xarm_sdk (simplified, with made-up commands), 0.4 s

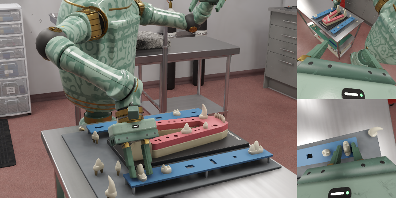R 455 -737 49, 33 -38 -86, -75 -66 0, 31. L 433 133 341, -18 -82 -54, -96 26 -8, 110. Base. Camera 736 -1560 531, -29 90 -32, 95 31 1
right.set_servo_cartesian([454.8, -736.9, 49.4, 180.0, -30.5, -48.7])
right.set_gripper_position(241)
left.set_servo_cartesian([433.3, 133.2, 341.5, -171.3, -56.6, -112.5])
left.set_gripper_position(850)
base.move(0.0, 0.0, 0.0)

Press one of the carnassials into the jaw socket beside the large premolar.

right.set_servo_cartesian([455.2, -736.0, 59.8, 180.0, -30.4, -49.2])
right.set_gripper_position(2)
left.set_servo_cartesian([433.5, 133.1, 341.5, -171.3, -56.6, -112.5])
